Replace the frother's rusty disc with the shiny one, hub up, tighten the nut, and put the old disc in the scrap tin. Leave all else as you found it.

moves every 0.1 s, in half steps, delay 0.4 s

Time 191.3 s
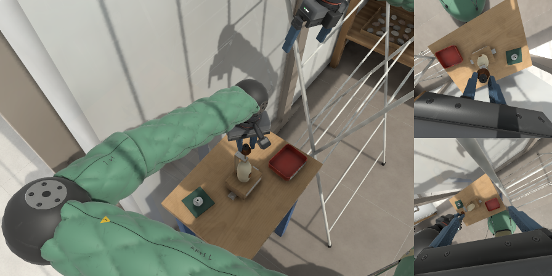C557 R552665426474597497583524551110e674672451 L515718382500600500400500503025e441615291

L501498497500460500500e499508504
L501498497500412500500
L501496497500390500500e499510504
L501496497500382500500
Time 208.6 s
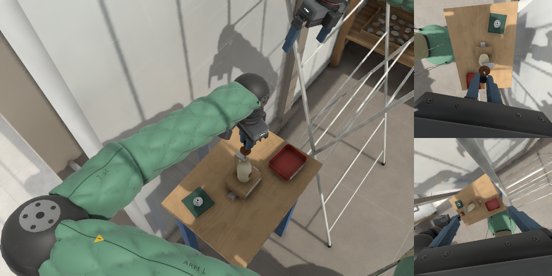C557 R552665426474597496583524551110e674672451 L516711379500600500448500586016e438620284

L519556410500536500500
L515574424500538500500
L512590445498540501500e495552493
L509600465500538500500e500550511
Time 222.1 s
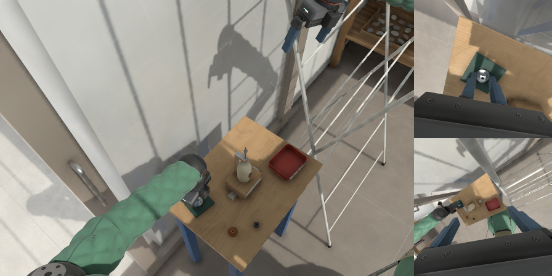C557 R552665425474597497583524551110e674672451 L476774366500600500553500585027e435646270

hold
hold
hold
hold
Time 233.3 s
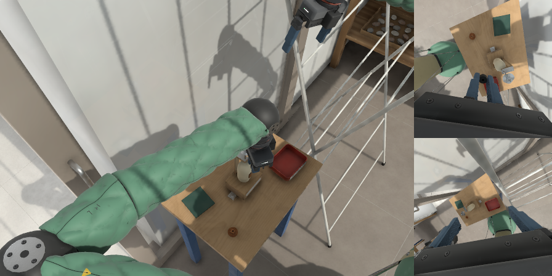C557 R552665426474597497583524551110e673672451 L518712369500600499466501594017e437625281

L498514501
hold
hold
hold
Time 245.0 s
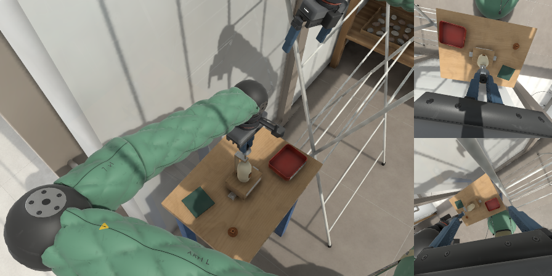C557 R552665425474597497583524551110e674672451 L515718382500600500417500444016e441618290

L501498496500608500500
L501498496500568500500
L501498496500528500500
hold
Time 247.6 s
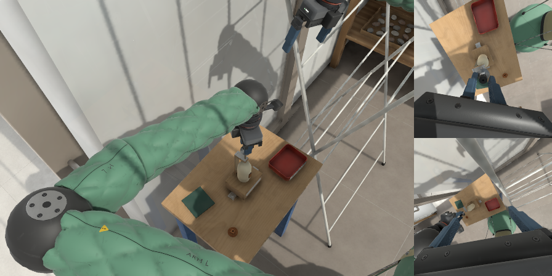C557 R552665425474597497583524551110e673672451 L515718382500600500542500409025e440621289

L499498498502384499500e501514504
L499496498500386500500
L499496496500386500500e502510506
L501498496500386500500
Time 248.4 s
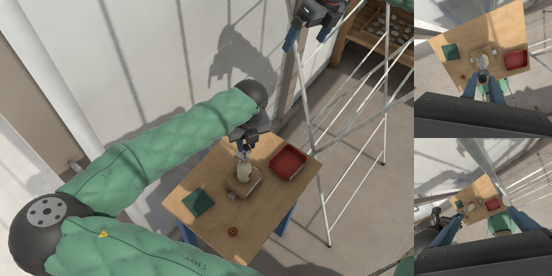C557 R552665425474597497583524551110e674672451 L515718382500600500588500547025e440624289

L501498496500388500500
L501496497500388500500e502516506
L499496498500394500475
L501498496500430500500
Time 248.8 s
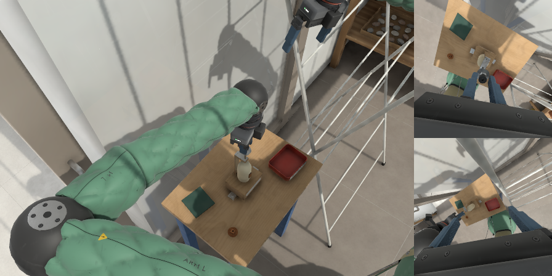C557 R552665426474597497583524551110e674672451 L515718382500600500527500596025e439626288

L501498496500478500500
L499498496500540500500e503498508
L499498496500588500500
L499498496500612500500e503494508
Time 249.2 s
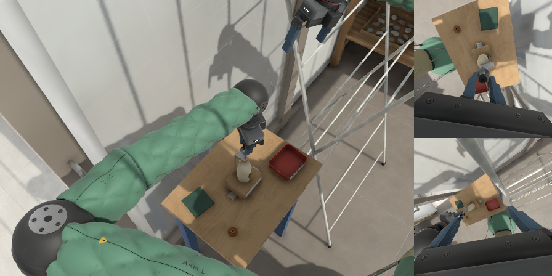C557 R552665426474597497583524551110e674672451 L515718382500600500453500588019e439628287

L499498498500616500500e503494509
L499498498500616500500
L499498498500620500500e503496509
L499498498500618500500e503492509
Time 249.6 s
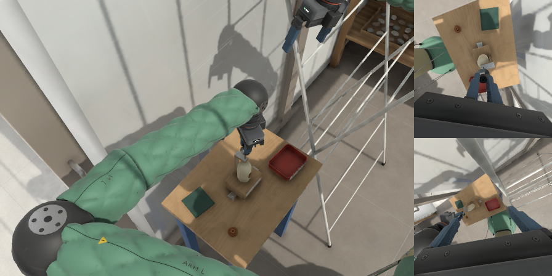C557 R552665425474597497583524551110e674672451 L515718382500600500486500599016e439627288

L499498498500618500500
L499498498500618500500e503496508
L499498498500616500500
L499498498500618500500e503492508
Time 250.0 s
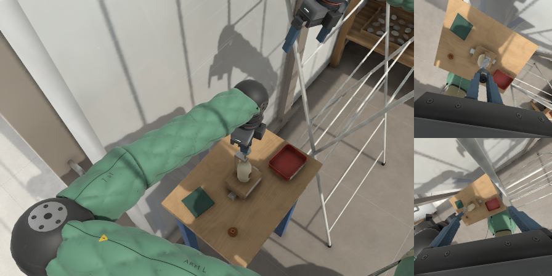C557 R552665425474597497583524551110e673672451 L515718382500600500563500577016e439625288

L499498498500618500500
L501498497500616500500
L501498497500616500500e503498509
L501498497500618500500
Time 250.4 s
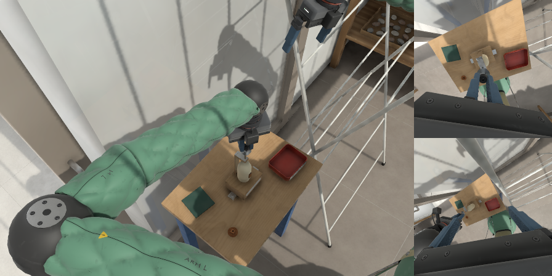C557 R552665425474597497583524551110e674672451 L515718382500600500600500504016e440623289

L501498497500618500500e507494514
L501498497500616500500
L501498497500616500500
L501498497500618500500e503500508
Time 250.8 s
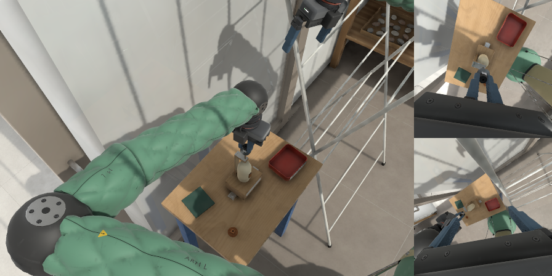C557 R552665425474597497583524551110e674672451 L515718382500600500571500429016e440621289

L501498497500616500500
L501498497500616500500e503500509
L501498497500618500500
L501498497500616500500e503500509
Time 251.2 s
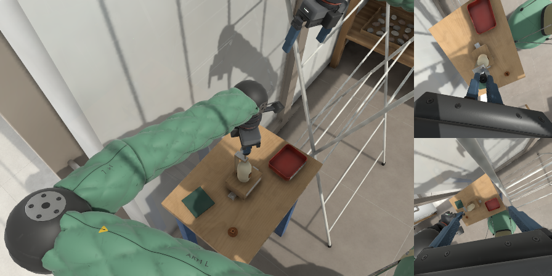C557 R552665426474597497583524551110e674672451 L515718382500600500495500400016e440619290

L501498497500614500500
L501498496498616501500e503498509
L501498496498618501500
L501498496500618500500e507498512
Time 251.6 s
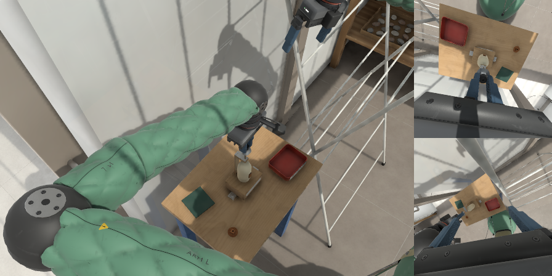C557 R552665425474597497583524551110e674672451 L515718382500600500423500437016e441618290

L501498496500610500500
L501498496500570500500
hold
hold
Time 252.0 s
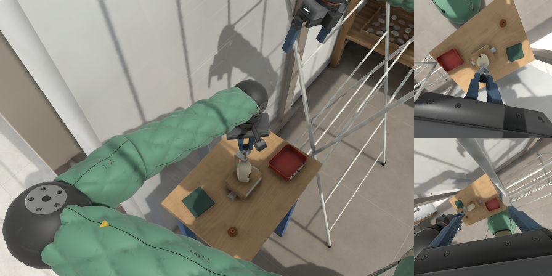C557 R552665426474597497583524551110e674672451 L515718382500600500401500515016e441617291

L501498496500500500500
hold
hold
L501498496500484500510
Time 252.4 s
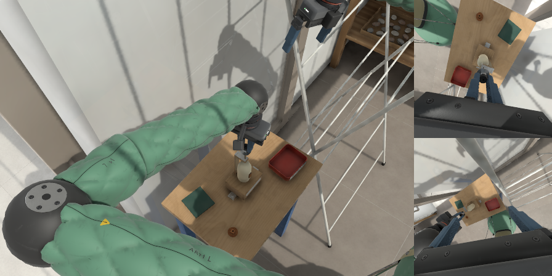C557 R552665425474597497583524551110e674672451 L515718382500600500416500554016e441616291

L501498496500464500509
L501498496500430500500e503506508
L499498496500404500500
L499496498500388500500
L499498498500386500500e499514504
L499498498501384502500
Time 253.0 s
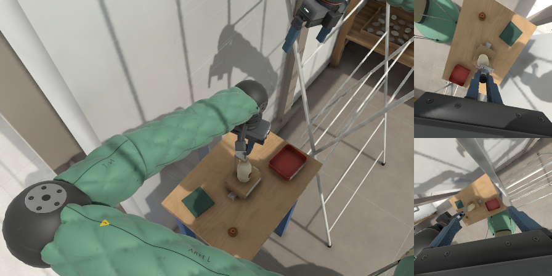C557 R552665425474597497583524551110e674672451 L515718382500600500408500539025e441617290

L499498498501386502500e503508509
L501498497500388500500
L501496497500388500500e499512503
L501496496500384500500
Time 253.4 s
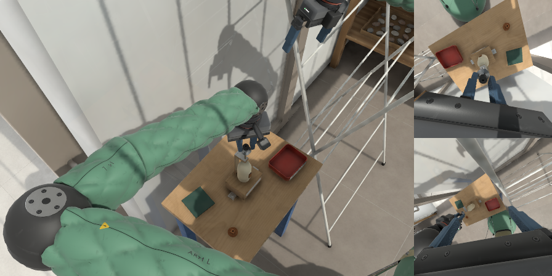C557 R552665425474597497583524551110e674672451 L515718382500600500408500462025e441618290

L499498496500388500500e502510506
L499498496500386500500
L501496497501388502500
L501498497501388502500e500516506
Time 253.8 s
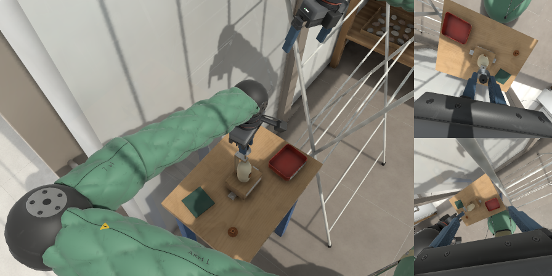C557 R552665426474597497583524551110e674672451 L515718382500600500463500407025e440619290

L501498497500386500500e499512504
L499498498502384499500
L499498496500386500500e501514504
L501498496500386500500
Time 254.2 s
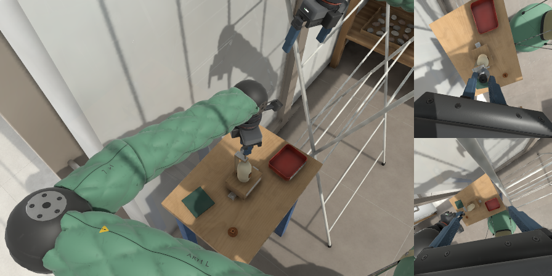C557 R552665425474597497583524551110e673672451 L515718382500600500542500409025e440621290

L501496497500386500500e502514506
L501498497500386500500
L499498498501386502500e499516503
L499498498501386502500e499514503
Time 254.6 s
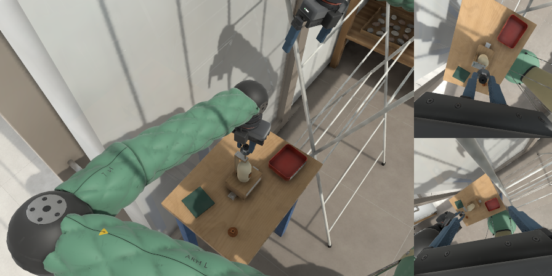C557 R552665425474597497583524551110e673672451 L515718382500600500595500468025e440622289

L501496497502386499500
L501498496502384499500e501512504
L501498496500388500500
L499496498500388500500
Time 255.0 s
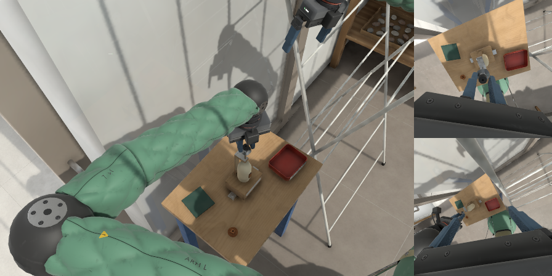C557 R552665425474597497583524551110e673672451 L515718382500600500589501546025e440624289

L501500496500386500500e501522504
L499498498500388500500
L501498497500394500475e502514506
L501498496500428500500
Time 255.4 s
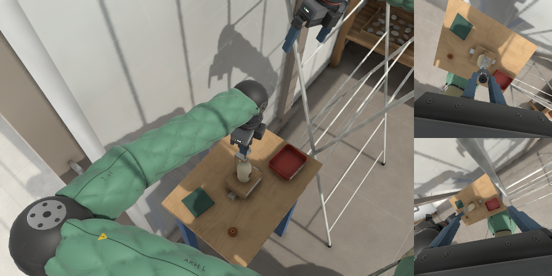C557 R552665425474597497583524551110e674672451 L515718382500600500527500596025e439626288

L501496496501478502500
L499496496501538502500
L499496496502588499500e501494504
L499496496502614499500
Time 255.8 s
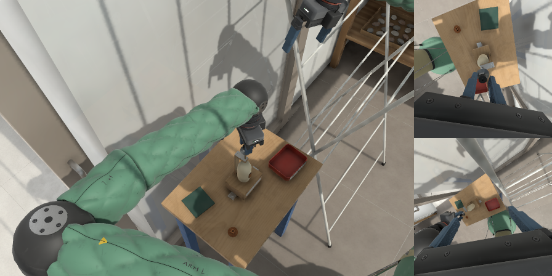C557 R552665425474597497583524551110e673672451 L515719382500600499453501588017e439628288

L499496496500616500500e503496508
L499496498500620500500e503494509
L499496498500620500500
L499498498500618500500e503494509
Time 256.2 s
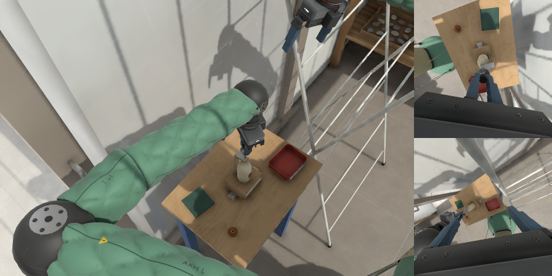C557 R552665425474597497583524551110e674672451 L515719382500600500485500599017e439626288

L499498498500616500500
L499498498500618500500e503492509
L499498498500618500500
L499498498500618500500
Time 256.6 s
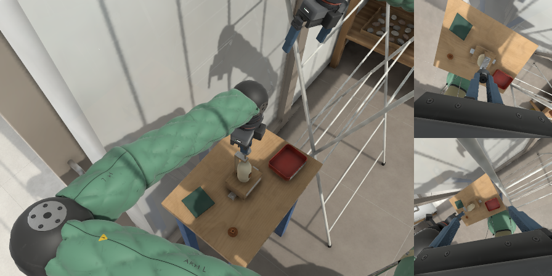C557 R552665425474597497583524551110e673672451 L515719382500600500563500577017e439625288

L499498498500616500500e503500508
L501498497500616500500
L502498499500618500500e504494511
L502498499500618500500
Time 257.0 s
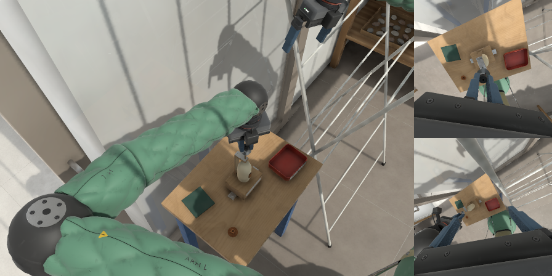C557 R552665425474597497583524551110e674672451 L515719382500600500600500505017e440623289

L501498497500616500500e503496508
L501498497499618498500
L501498497499616498500e503496508
L501498497500618500500
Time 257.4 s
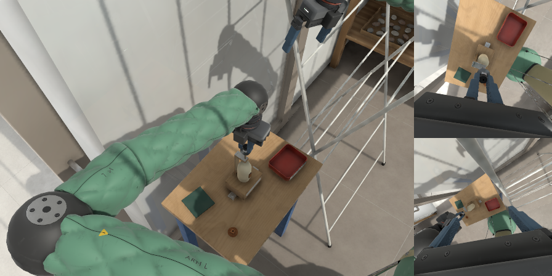C557 R552665425474597497583524551110e674672451 L515719382500600500571500430017e440621289

L501498497500614500500
L501498497500618500500e503500508
L501498497500618500500
L501498497500616500500
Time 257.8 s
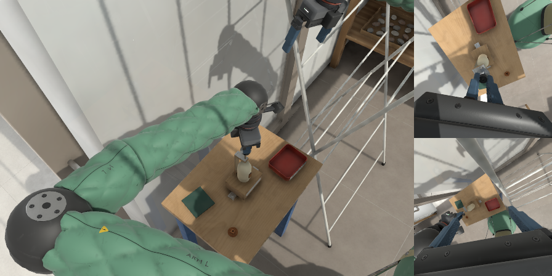C557 R552665426474597497583524551110e674672451 L515719382500600500496500400017e440619290

L501498497500618500500e503500508
L501498496498616501500
L501498496498614501500e503500509
L501498496500616500500
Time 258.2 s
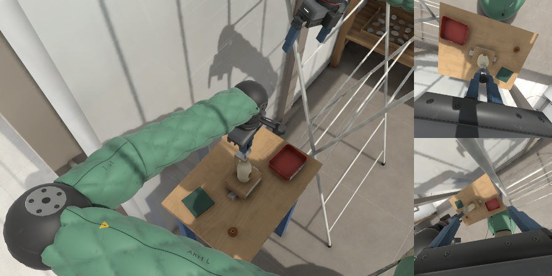C557 R552665425474597497583524551110e674672451 L515719382500600500423500436017e441618290

L501498496500610500500e503502508
L501498496500572500500
L501498496500528500500
hold
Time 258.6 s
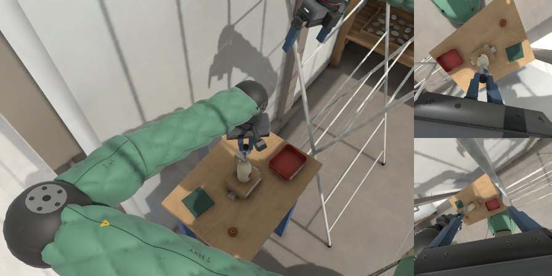C557 R552665426474597497583524551110e674672451 L515719382500600500401500513017e441617291

hold
L501496496500482500510
L501496496500462500508
L501496496500430500500e503508508
